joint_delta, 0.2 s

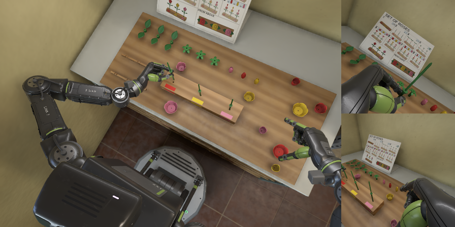R joints 82 88 -65 107 122 -62 9, 419 -318 277, -9 53 -85, 95 30 8, 72, tips 15 -12 123, 16 105 124, 6 44 74, -10 40 66, -22 39 60. L joints 64 66 -94 130 -18 -46 172, 487 143 143, 50 -80 -34, -85 -52 -1, 0, tips 16 -38 124, 16 -54 126, 6 -44 69, -10 -41 62, -22 -40 56. Torso joints 380. Base. Camera 231 -142 1017, 12 22 -97, 49 -86 -14

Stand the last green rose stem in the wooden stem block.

R500500500500500500500499t500500500i500500500m500500500r500499500l501500500 L474504523505509501483500t501496499i500504499m500500500r500500501l500500500 B500500500
